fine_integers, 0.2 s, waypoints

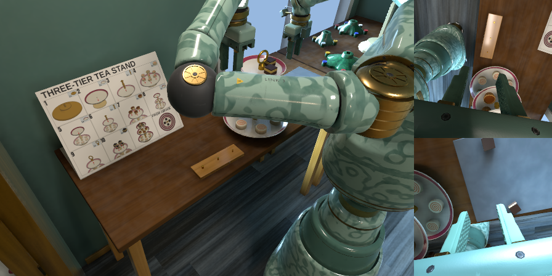R 443 -287 220, -1 0 -100, -12 -99 0, 40. L 398 193 374, 0 0 -100, 97 -26 0, 41. Base. Camera 4 751 752, 48 -57 -67, -76 -65 0
44317,-28746,22040,31328,-1938,-229,4036,39839,19342,37437,-24919,-19077,-2,4109,0,0,0

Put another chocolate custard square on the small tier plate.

47049,-30146,17520,31320,-1851,-73,4036,39818,19323,37445,-24922,-19096,-20,4109,-3,1,-3
